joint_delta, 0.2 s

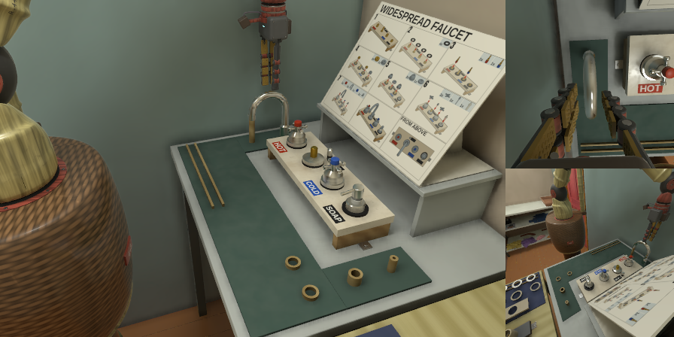R joints -42 33 24 67 0 55 28, 556 472 188, 0 0 -100, 24 -97 1, 34. Torso joints 253. Camera 397 -597 599, 8 83 -55, 100 -10 -1

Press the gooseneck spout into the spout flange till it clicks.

R501503503501500493499500
